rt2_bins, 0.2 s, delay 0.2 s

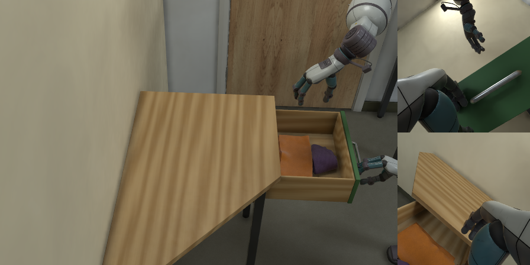R 599 -182 891, 4 1 -100, 99 17 5, 72, tips 21 10 154, 30 105 156, 6 101 156. L 412 -13 677, 82 0 -57, -57 0 -82, 43, tips 21 -25 153, 30 -89 154, 6 -89 155. Base. Camera 946 1125 2010, 3 -71 -71, -100 -5 0

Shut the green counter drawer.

0 128 128 128 128 128 128 82 128 128 128 128 128 128 128 128 128 162 128 128 128 128 128 158 128 128 128 128 128 128 128 127 128 128 128 128
